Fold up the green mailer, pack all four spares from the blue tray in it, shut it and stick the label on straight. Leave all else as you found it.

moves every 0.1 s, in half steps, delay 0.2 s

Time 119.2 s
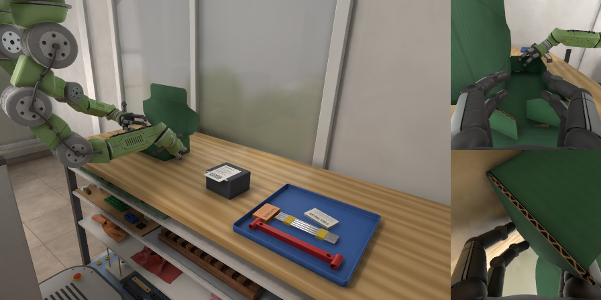C522 R447620556515553584440437550038t518476644i518530645m482533646r482499643e383583451 L390605596578508438438501421056t519536647i518464647m482462647r482535647e322562571

R496552499i500497500 Lm500503500
Rt500499500
Lm500504500
Rr500505498
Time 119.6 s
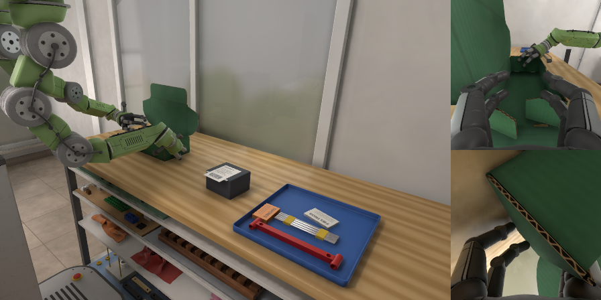C522 R447620556515554583441437551040t518476644i518532645m482534646r482499643e383583451 L389605595578508438438501422056t519536647i518464647m482462647r482536647e322562571

Lm500504499
Ri500496500m500487498 Lm500504499
hold
Lm500503500
hold
Ri500496500
Lr500509499
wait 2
Lr500508500
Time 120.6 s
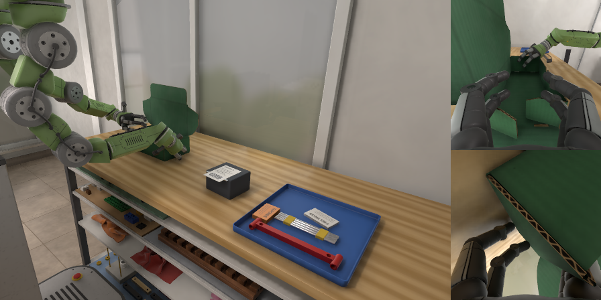C522 R447620556515554583441437551041t518475644i518532645m482534646r482500643e383583451 L390605595578508438438501422056t519536647i518464647m482464646r482536646e322562571

hold
hold
Lr500507501
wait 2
Lm500502501
hold
Lm500502500
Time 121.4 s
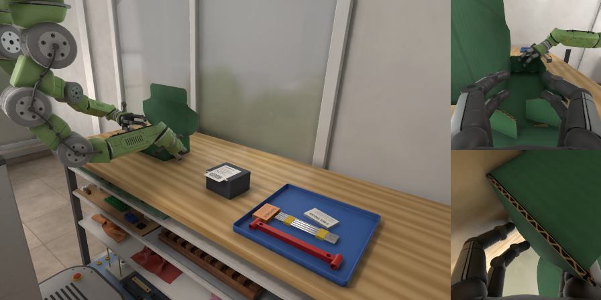C522 R447620556515554583441437551041t518475644i518532645m482534646r482500643e383583451 L389605595578508438438501422056t519536647i518464647m482464646r482537647e322562571

Lr500506501
hold
hold
hold
